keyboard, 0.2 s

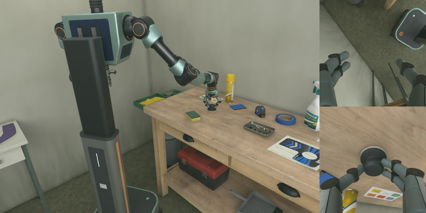R 328 667 1473, 11 95 29, -94 0 35, 32, tips 0 -25 145, 12 24 146, -12 25 146. L -454 583 1759, 0 100 0, 10 0 -100, 92, tips 0 55 146, 12 -54 146, -12 -54 147. Base. Camera 710, -3 41 91, 100 6 0

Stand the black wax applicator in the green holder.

R> x15 thumb 0 1 -1 index 0 -1 0
